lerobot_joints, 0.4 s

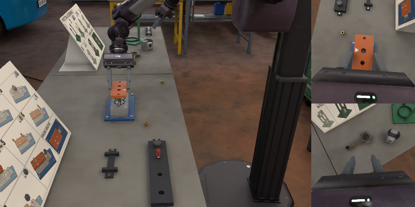R joints 73 86 -78 127 -70 -32 -34, 464 -370 200, 51 -19 -84, -34 -94 0, 45. L joints 96 -3 -141 54 -82 18 59, 569 212 107, -6 55 -83, 99 11 0, 56. Torso joints 789. Base. Camera 369 1248 576, 5 -89 -46, -100 -6 0
{"right_j1.pos": 73.4, "right_j2.pos": 85.6, "right_j3.pos": -77.5, "right_j4.pos": 127.4, "right_j5.pos": -69.7, "right_j6.pos": -32.2, "right_j7.pos": -34.1, "right_grip.pos": 41, "left_j1.pos": 96.2, "left_j2.pos": -3.2, "left_j3.pos": -141.0, "left_j4.pos": 54.2, "left_j5.pos": -81.6, "left_j6.pos": 18.5, "left_j7.pos": 58.9, "left_grip.pos": 51, "t1.pos": 788.8, "forward.pos": 0.0, "left.pos": 0.0, "turn_left.pos": 0.0}

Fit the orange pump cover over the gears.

{"right_j1.pos": 73.4, "right_j2.pos": 85.4, "right_j3.pos": -77.5, "right_j4.pos": 127.2, "right_j5.pos": -69.8, "right_j6.pos": -32.2, "right_j7.pos": -34.1, "right_grip.pos": 41, "left_j1.pos": 95.3, "left_j2.pos": -3.8, "left_j3.pos": -141.4, "left_j4.pos": 52.7, "left_j5.pos": -81.4, "left_j6.pos": 18.8, "left_j7.pos": 58.2, "left_grip.pos": 42, "t1.pos": 788.7, "forward.pos": 0.0, "left.pos": 0.0, "turn_left.pos": 0.0}
